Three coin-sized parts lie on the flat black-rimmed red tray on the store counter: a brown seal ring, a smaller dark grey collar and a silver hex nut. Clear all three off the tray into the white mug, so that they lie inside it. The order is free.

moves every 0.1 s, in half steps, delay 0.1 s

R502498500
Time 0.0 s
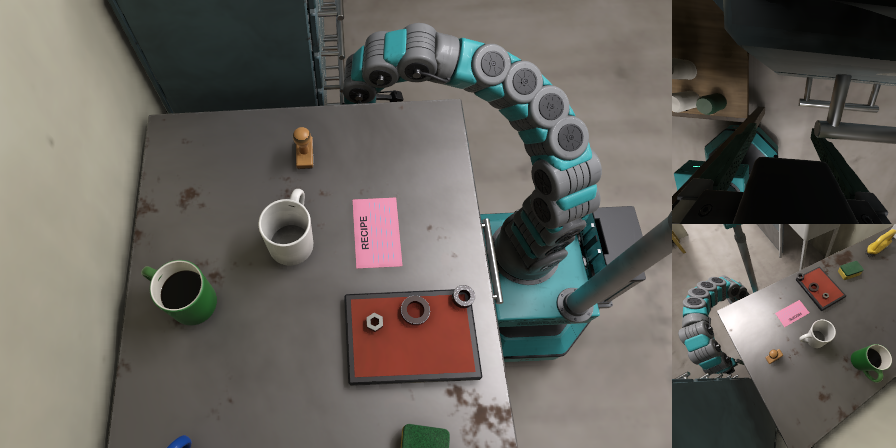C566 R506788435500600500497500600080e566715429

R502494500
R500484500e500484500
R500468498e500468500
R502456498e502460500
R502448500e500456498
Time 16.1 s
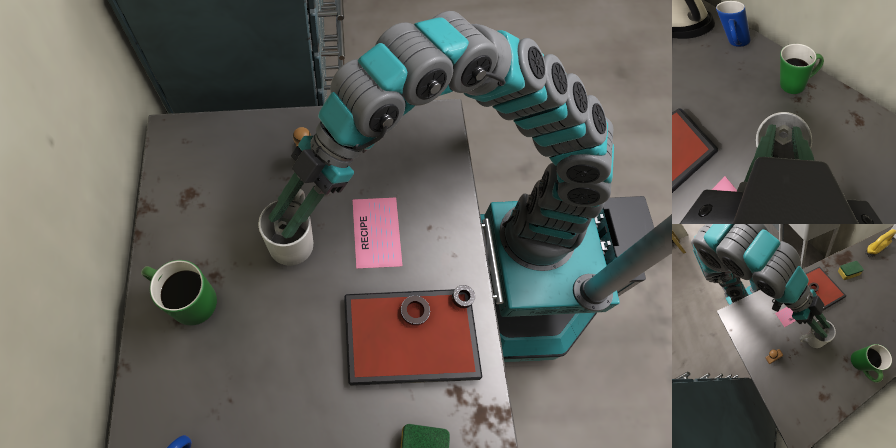C566 R472690335445572457438500579023e560666387

R500514498500498500506
R500502500
hold
hold
hold
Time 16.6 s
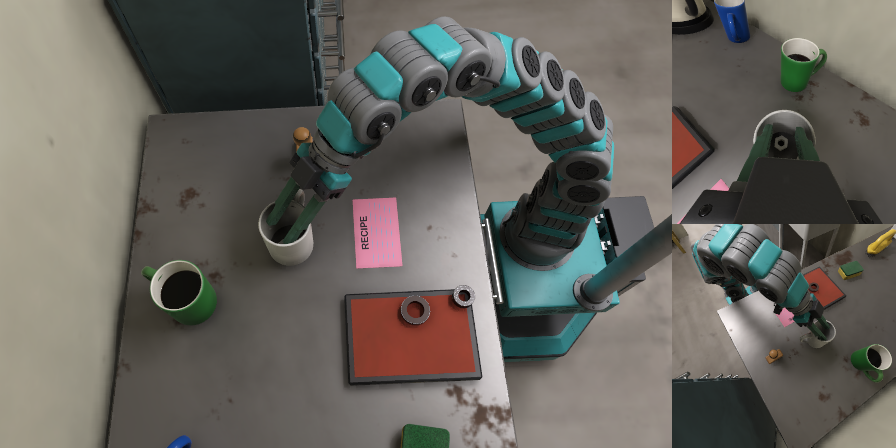C566 R471693334446572457438500578029e559668388

hold
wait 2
R510480506
R518460513
R524450515
R530450511500500500527
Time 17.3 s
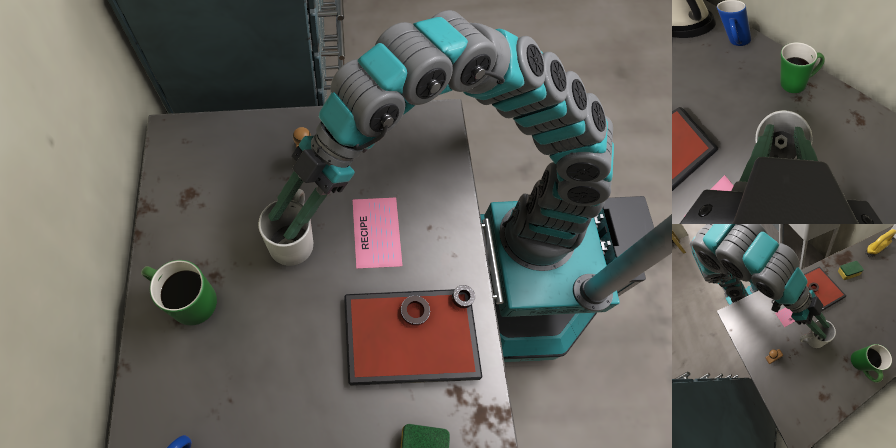C566 R473688335446572457438500578029e560666388

R552462494502496500500
R575482477502490498500
R583492471502488498500
R579496471502486498500
R581502467502484496500e541488515
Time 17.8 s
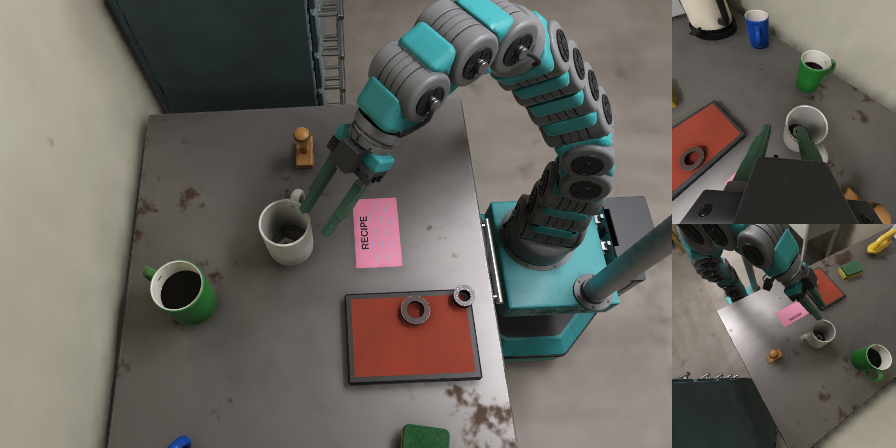C566 R488680332448573455434499575043e568661391

R589510463502482496500e552484510
R595516465502480496500e547490516
R597522465502474494500e535500523
R595532469502472494500
R593538471502470494500
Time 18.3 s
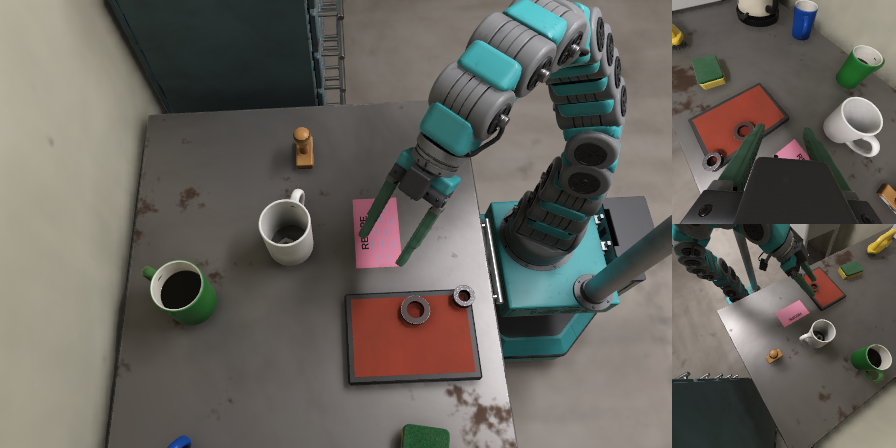C566 R513684322458575449422498562056e581658396

R595540469504468494500
R591536471504468494500
R581534475504472494500
R561524482502480496500
R540516487502486498500
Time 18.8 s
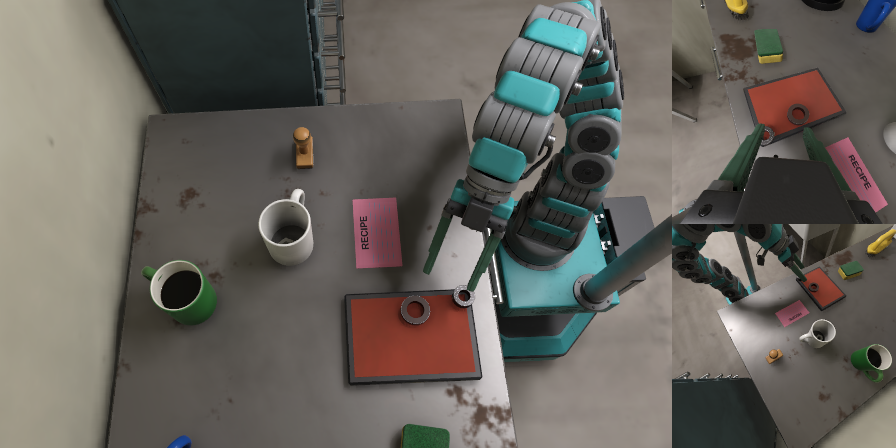C566 R537695314475578443408499539056e584661402

R522508493500492498500
R510502498500496498500
hold
hold
hold
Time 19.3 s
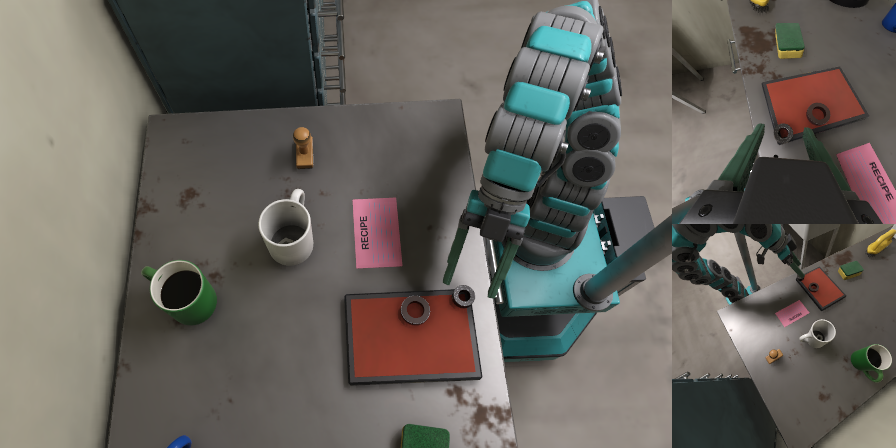C566 R543697312480579442405500533056e584662402

hold
hold
R498500502
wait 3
R500516498
R498532494
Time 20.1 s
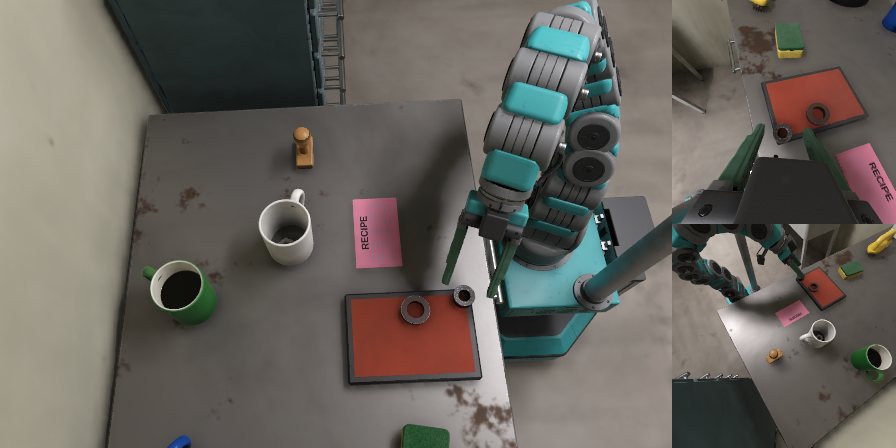C566 R543697312480579442405500533056e584662402

R498536496
R500534496
R498520498
hold
hold
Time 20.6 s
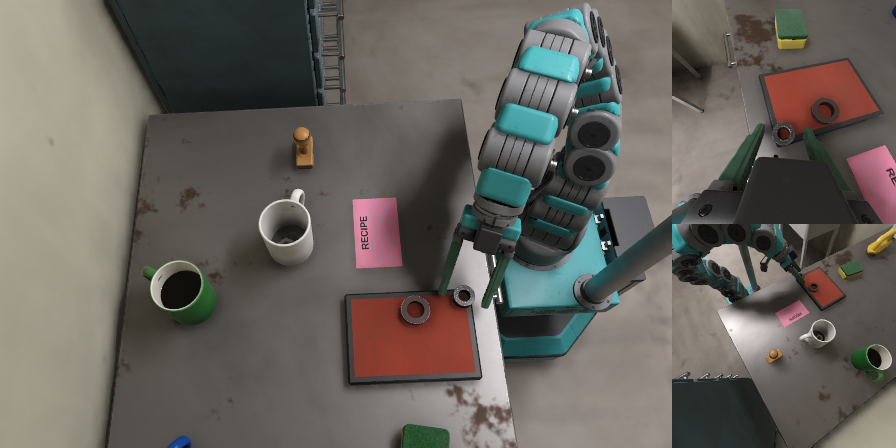C566 R542706310480579442405500533056e582666403

R502498502500500500468
hold
hold
hold
hold
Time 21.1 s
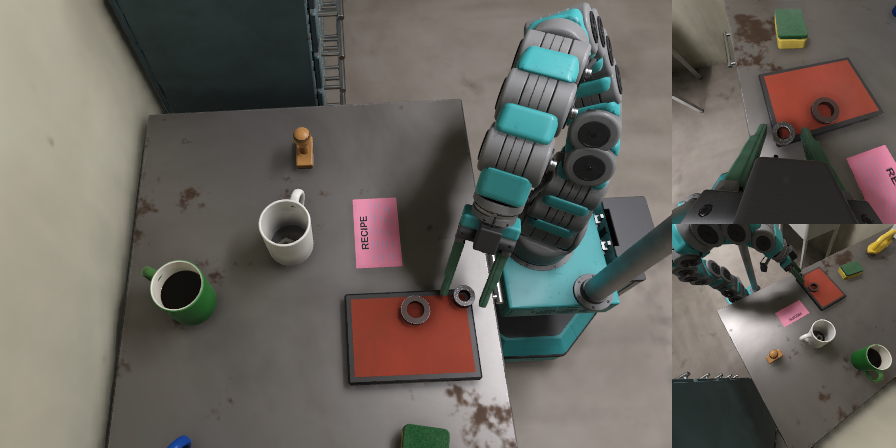C566 R542706310480579442405500533045e582666403

hold
hold
hold
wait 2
R498476502
R494454504498502500490
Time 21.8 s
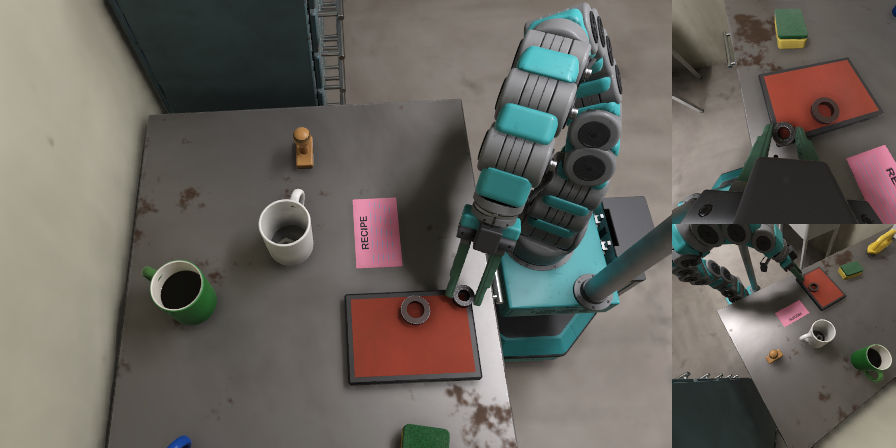C566 R542704310480579442405500533032e582665403

R468444511498508500500
R441444522498514502500
R421448529496520504500
R411456535496524504500
R407460535498526502500
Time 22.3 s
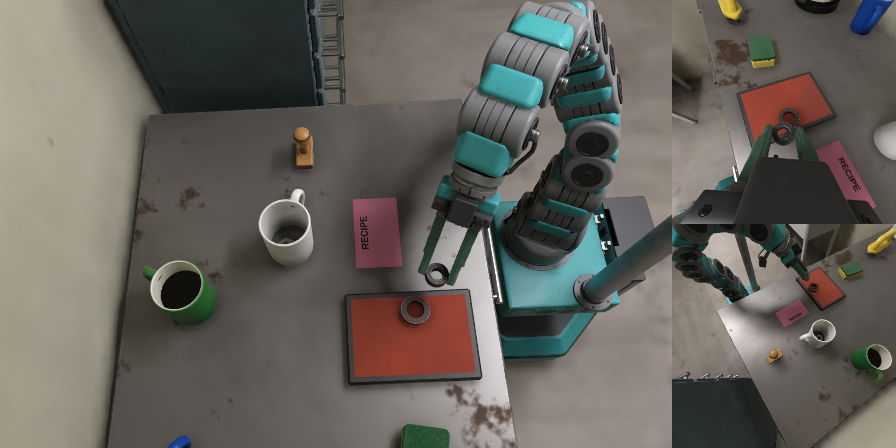C566 R525689316472578444411501545032e580660398

R405460535498526504500
R403468537498526506500
R403476541498526504500
R401484541498526504500
R399494539498528504500
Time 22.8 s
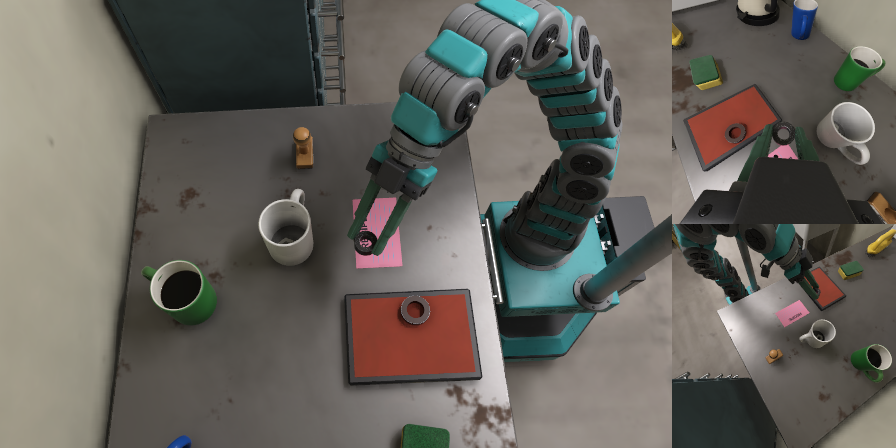C566 R501682325460576449422501563032e574658391

R401500541498528504500
R405502541500526504500
R423502535500522504500
R447502524500516504500
R469500517500510502500
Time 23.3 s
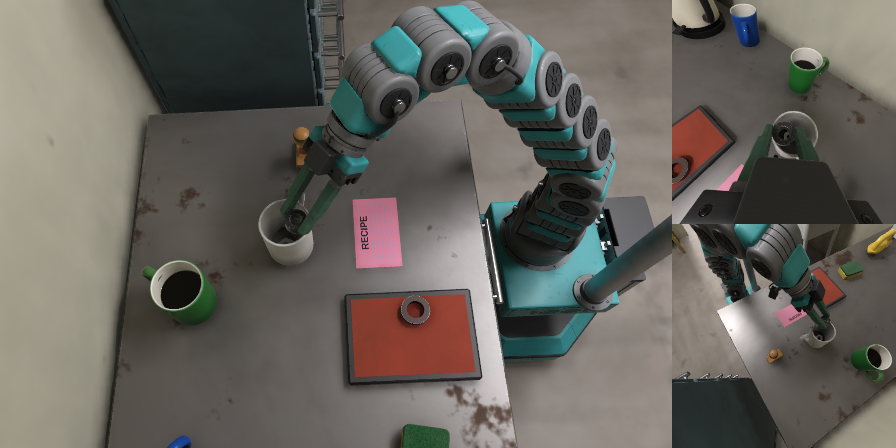C566 R476682335448575459438500579032e562661378

R486500510
R496498506500502502500
hold
hold
hold
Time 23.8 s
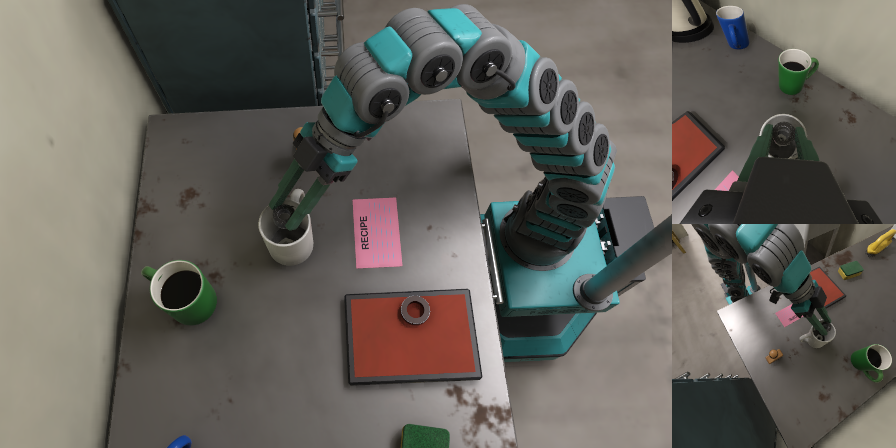C566 R473682336446574460440500580032e561662377

R498514500
R496530498
R498534498
R498532500500500500510
R500516502498500500505
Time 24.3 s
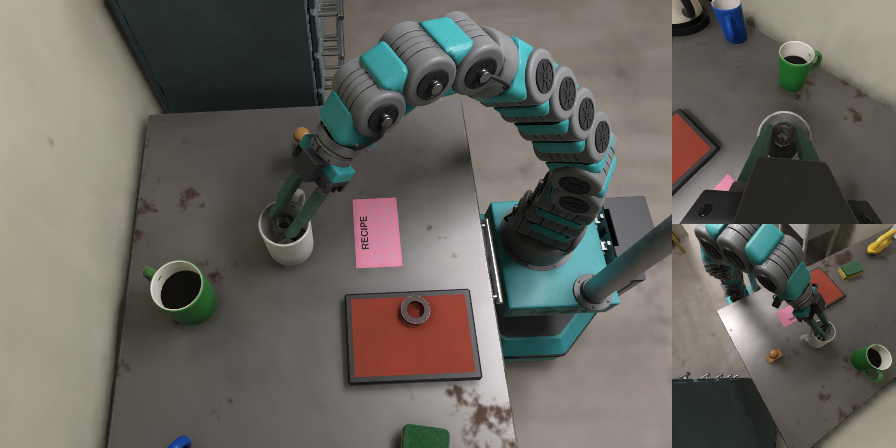C566 R472689335446575461440499580032e561663382

hold
R502500500
hold
hold
hold
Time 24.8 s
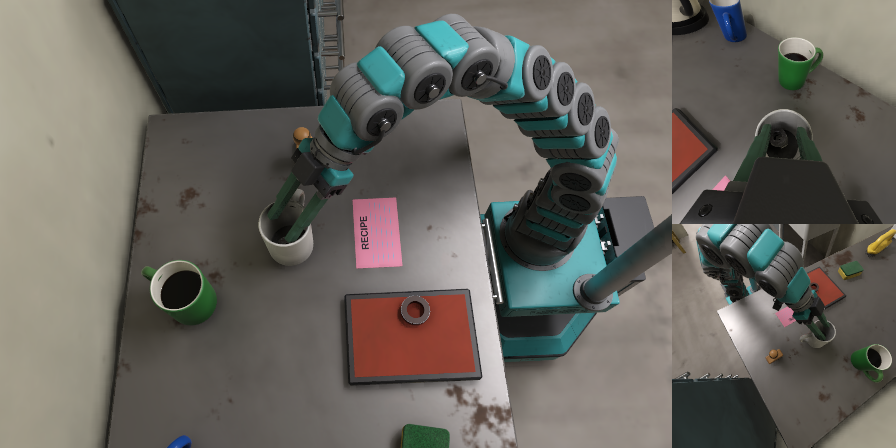C566 R472690335446574460440500580037e561664384

hold
hold
hold
R504496504
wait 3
R510478506
R520458511
